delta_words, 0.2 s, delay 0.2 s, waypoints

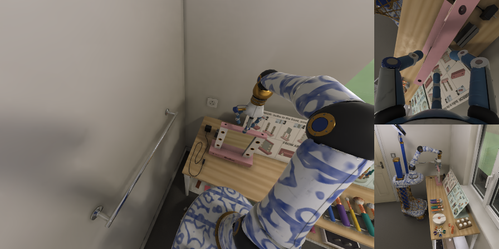R 304 503 415, -2 100 -8, 38 8 92, 61, tips 0 -39 147, 33 19 146, -33 19 146. Base. Head 22 50. Camera 809, 0 77 64, 100 0 0

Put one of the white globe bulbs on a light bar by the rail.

R up 12 away 1 tipaway 0 close 1t500499500i499501500m500500500 B500500500
